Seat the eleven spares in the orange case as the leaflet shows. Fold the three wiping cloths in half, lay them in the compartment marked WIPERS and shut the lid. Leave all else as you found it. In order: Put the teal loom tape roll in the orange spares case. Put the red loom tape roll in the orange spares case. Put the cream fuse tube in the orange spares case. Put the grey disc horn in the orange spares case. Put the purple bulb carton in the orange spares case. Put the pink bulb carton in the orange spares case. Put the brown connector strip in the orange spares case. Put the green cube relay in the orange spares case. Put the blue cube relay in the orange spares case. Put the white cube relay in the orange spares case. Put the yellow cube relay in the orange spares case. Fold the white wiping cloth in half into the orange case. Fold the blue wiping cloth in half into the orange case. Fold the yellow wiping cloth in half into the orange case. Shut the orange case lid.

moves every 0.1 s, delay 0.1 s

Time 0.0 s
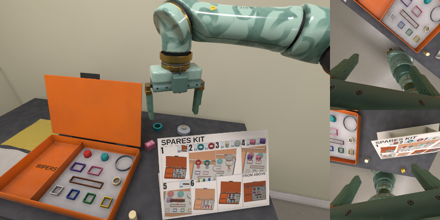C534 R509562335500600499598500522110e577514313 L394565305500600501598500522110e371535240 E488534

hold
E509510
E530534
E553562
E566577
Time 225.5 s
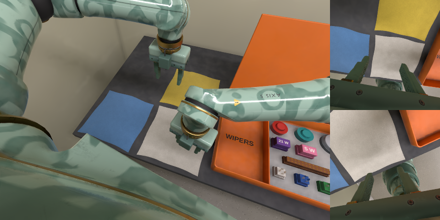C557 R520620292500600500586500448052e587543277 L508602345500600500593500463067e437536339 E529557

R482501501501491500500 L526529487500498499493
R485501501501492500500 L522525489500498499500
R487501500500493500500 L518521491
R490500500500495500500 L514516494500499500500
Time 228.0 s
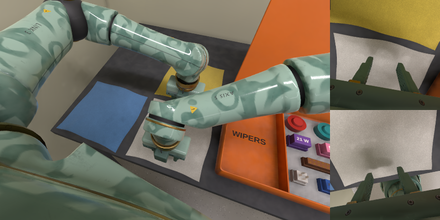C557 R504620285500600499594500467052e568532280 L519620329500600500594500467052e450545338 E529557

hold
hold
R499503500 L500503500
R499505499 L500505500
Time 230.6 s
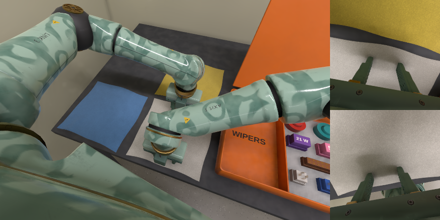C557 R503630285500600500594500467052e566538281 L519629330500600500594500467051e451551338 E529557

L499502500500500500500
hold
R500502500500500500494 L500502500500500500494
hold
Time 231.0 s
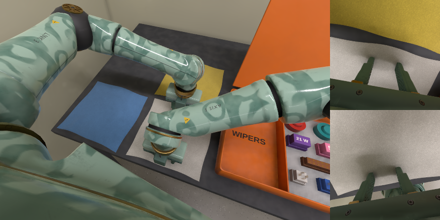C557 R503630285500600500594500467041e566538281 L519629330500600500594500467041e451551337 E529557

R500502500500500500494 L500502500500500500495
hold
R500502499500500500494 L499503500500500500493
hold
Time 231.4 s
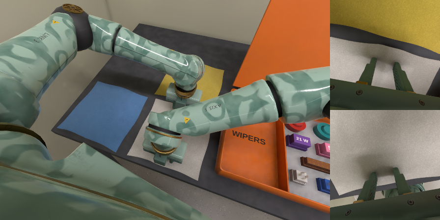C557 R503630285500600500594500467031e566539281 L519629330500600500594500467031e451551338 E529557

R500502500500500500494 L500502500500500500495
hold
R500502500500500500494 L500502500500500500494
hold
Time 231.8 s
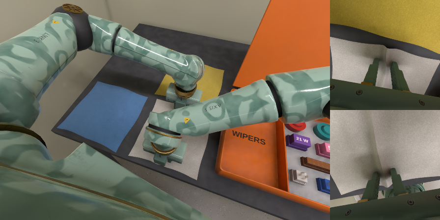C557 R503630285500600500594500467020e566539281 L519629330500600500594500467021e451551338 E529557

R500502499500500500495 L500503500500500500494
hold
R500502500500500500494 L499502500500500500494
hold
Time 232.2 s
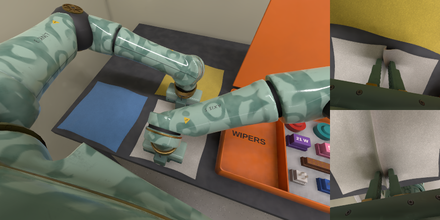C557 R503630285500600500594500467010e566539281 L519629330500600500594500467010e451551338 E529557

R500502500500500500497 L500502500500500500497
hold
R500502499500500500495 L499503500500500501495
hold
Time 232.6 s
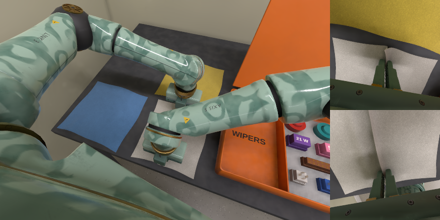C557 R503630285500600500594500467002e566539281 L519629330500600500594500467002e451551338 E529557

hold
L499502500
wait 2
R500499500 L499499501
R501495501 L500495502
R501489503 L501489503
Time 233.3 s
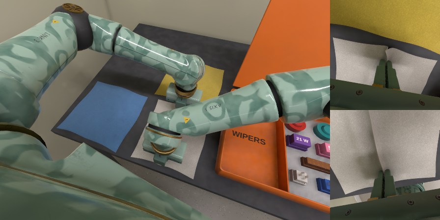C557 R503629285500600500594500467002e566538281 L519629330499600500594501467002e451551337 E529557

R501485503 L501484503
R501480504 L502480504
R502477505 L502477506
R502476506 L502477506
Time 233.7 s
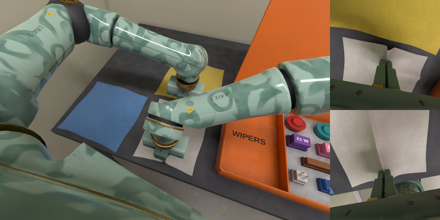C557 R504622287500600500594500467002e567534281 L520621332500600500594501467002e451547338 E529557

R502476505 L502477506
R502476505 L502476506
R502477505 L502476506
R502477505 L503476506
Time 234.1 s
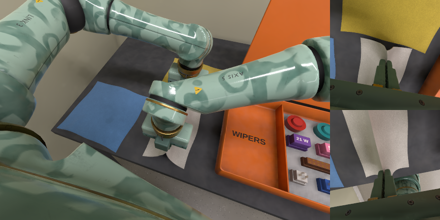C557 R505611290500600500594500467002e569527279 L521611335500600500594501467002e450541338 E529557

R501476506 L502476506
R502476506 L502476506
R502476505 L502476506
R502476505 L503476506
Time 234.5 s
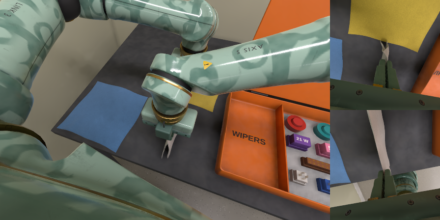C557 R506601293500600500594500467002e571520278 L522600338500600500595500467002e450534338 E529557

R502477505 L502477506
R501480504 L502480505
R501483503 L502483504
R501487502 L501487503
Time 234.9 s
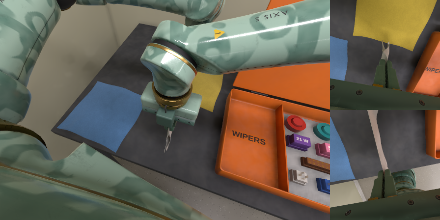C557 R506591295500600500594500467002e573514276 L523591340500600500594500467002e451528338 E529557

R501492501 L501491502
R500496501
L500498501
hold
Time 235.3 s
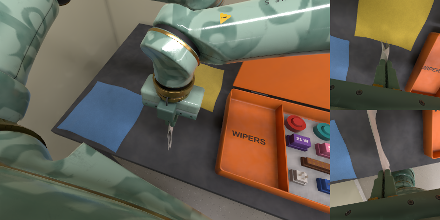C557 R507588296500600500594500467002e573512275 L523588341499600500594501467002e451526338 E529557

hold
hold
hold
hold
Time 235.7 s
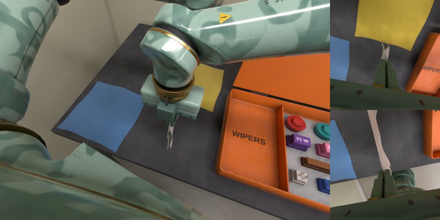C557 R507588296500600500594500467002e573512275 L523587341499600500594501467002e451526338 E529557

hold
hold
hold
hold
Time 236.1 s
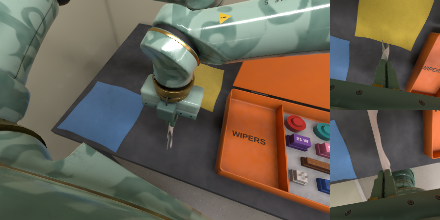C557 R507588296500600500594500467002e573512275 L523587341499600500594501467002e451526338 E529557

hold
hold
hold
hold
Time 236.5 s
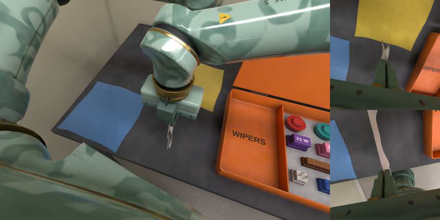C557 R507588296500600500594500467002e573512275 L523587341499600500594501467002e451526338 E529557

hold
hold
B500499500
B502492500
R500499498 B506480500
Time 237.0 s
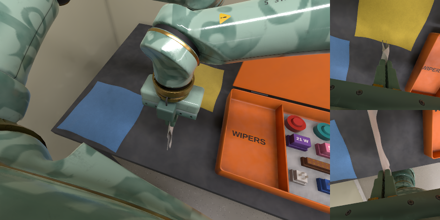C557 R507588296500600500594500467002e573512275 L523587341499600500594501467002e451526338 E529557

L503500499500500500500 B511467500
B514455500
B516448500
L501499499 B517446500
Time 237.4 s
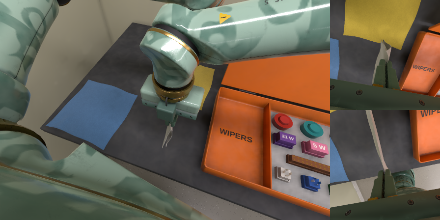C557 R507588296500600500594500467002e573512275 L523588341500600500594500467002e451526338 E529557

B517448500
B515454500
B511463500
B507475500
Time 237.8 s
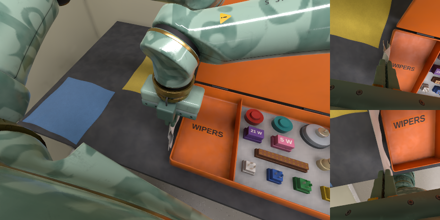C557 R507588296500600500594500467002e572512275 L523588341499600500595501467002e450526338 E529557

B503489500
hold
hold
hold
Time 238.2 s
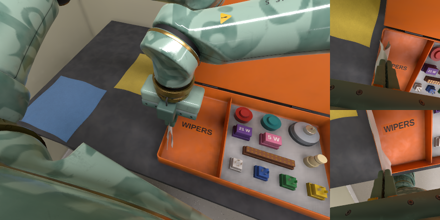C557 R507588296500600500594500467002e573512275 L523587341499600500595500467002e451526338 E529557

hold
hold
hold
hold
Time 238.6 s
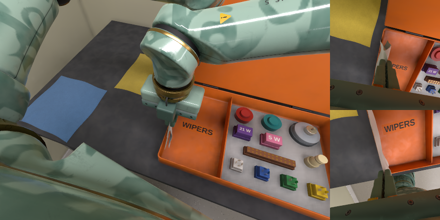C557 R507588296500600500594500467002e573512275 L523588341500600500595500467002e451526338 E529557

hold
hold
hold
hold
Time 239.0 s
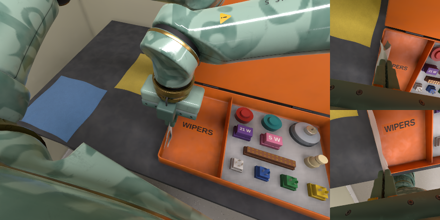C557 R507588296500600500594500467002e573512275 L523588341500600500595500467002e451526338 E529557

hold
hold
hold
hold
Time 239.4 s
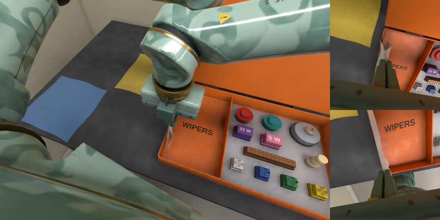C557 R507588296500600500594500467002e573512275 L523588341500600500595500467002e451526338 E529557

hold
hold
hold
hold
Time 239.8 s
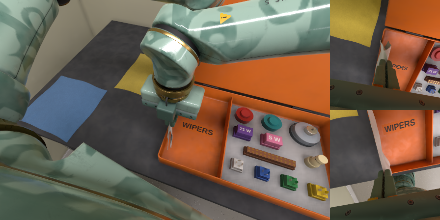C557 R507588296500600500594500467002e573512275 L523588341500600500595500467002e451526338 E529557

hold
hold
hold
hold
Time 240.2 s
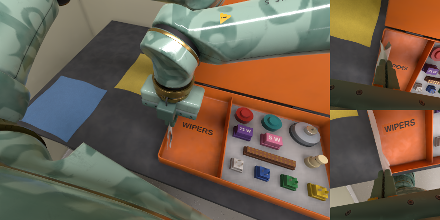C557 R507588296500600500594500467002e573512275 L523588341500600500595500467002e451526338 E529557

hold
R502502499 L502502499
R505504498 L505504498
R508508497 L507508498
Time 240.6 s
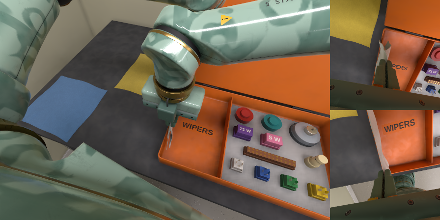C557 R507589296500600500594500467002e573512275 L523588341500600500594500467002e451526338 E529557

R508511497500501500500 L507512498
R505514498 L505514498
R501515499 L502514499500501499500
R500515499 L501515499
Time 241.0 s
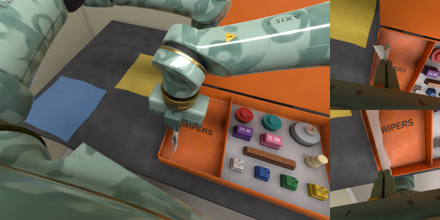C557 R510594295500600500594500466002e576514275 L526594340500600500594500467002e454529338 E529557

R501515499 L501515499500500500500
R505513497501500502500 L505513498501500502500
R509511496502500504500 L509511497502500504500
R512510495502500505500 L512509495502500505500
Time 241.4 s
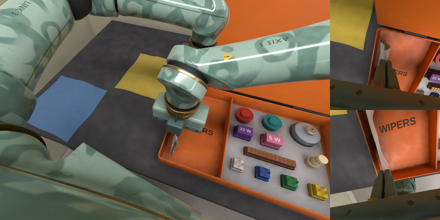C557 R512601294498600501594502466002e577518276 L528600339498600500594502467002e456533338 E529557

R512509495502500505500 L512509495502500505500
R511509495502500505500 L511509495503500505500
R511509495502500505500 L511509495503500505500
R511510495502500506500 L511510496502500505500
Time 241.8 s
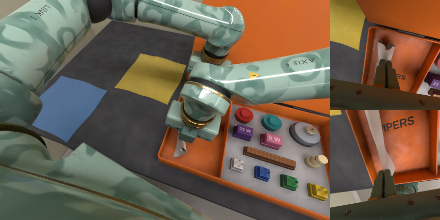C557 R517605292490599504594510467002e586522274 L533604338490599504594511467002e466534337 E529557

R511511496502500506500 L511510496502500505500
R511510496502500506500 L510510496502500505500
R510510496502500506500 L510511496503500506500
R510511496502500506500 L510511495503500506500
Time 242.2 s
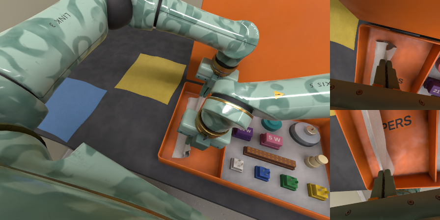C557 R522610291481598507592520467002e595527270 L537609336481598506593520468002e476536334 E529557

R510511495502500505500 L510511495502501505500
R510511496502500505500 L510511496502501505500
R510511496502500505500 L510510496502500505500
R510511496502500505500 L510510496502500505500
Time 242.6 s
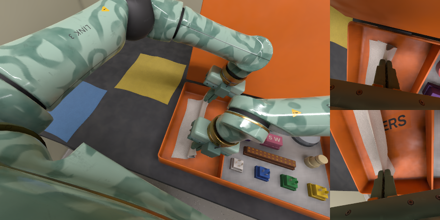C557 R526615289473596510590529468002e603532265 L542614334473596509590529468002e487539329 E529557

R510511496502500505500 L510511496502500505500
R510511496502500505500 L510511496502500505500
R510511495501500505500 L509511496502500505500
R510511496502500505500 L510511496503500504500
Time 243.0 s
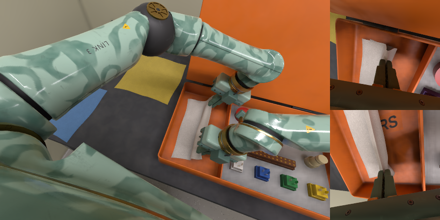C557 R531620288466593512588536469002e611538259 L547620333465593512588537469002e496544323 E529557

R510510496502500505500 L510511496503500504500
R508508497501500504500 L508508497502501504500
R505506497501500503500 L505506497501501503500
R502503499 L502503499
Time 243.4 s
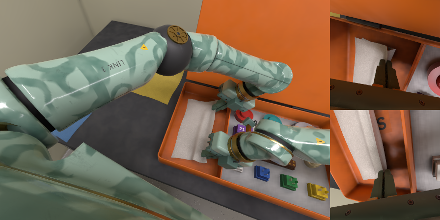C557 R535624286460590514585543470002e616543253 L551624331460590514585543470002e504549315 E529557

hold
R500500500
hold
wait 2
R501499499500500498500 L501499499499500498500
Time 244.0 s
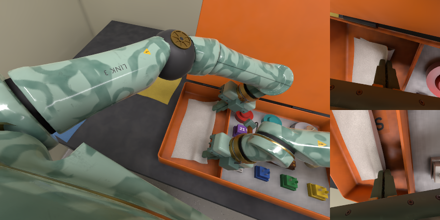C557 R535625286459590515585544470002e617544252 L551624331459590515585543470002e506550313 E529557

R503498499499500496500 L503498499499499496500
R503498498498500495500 L504498498498499495500
R505498497497499493500 L505499497497500493500
R506498498497499492500 L505498498497500492500
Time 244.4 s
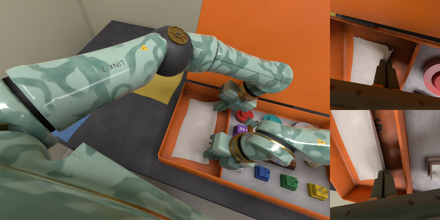C557 R536625286464592513587539469002e616541253 L552624331464592513587538470002e504549315 E529557

R505498498497500492500 L505498498497500492500
R504498498497500493500 L504498498498500494500
R503499498498500495500 L503498498499500495500
R502499499 L502499499499500497500
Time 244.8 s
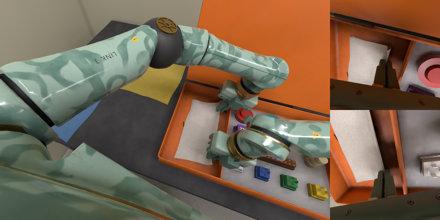C557 R539624285474596509591527468002e613537257 L555624330474596509591527468002e500548319 E529557

R500499499500500499500
hold
hold
R500500500500500500512 L500499500500500500512
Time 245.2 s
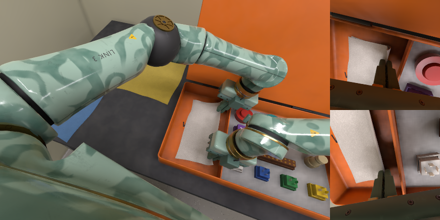C557 R539624285477597508592525468002e612536258 L555623330477597508591525468002e499548320 E529557

hold
hold
hold
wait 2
R500498499 L500498499
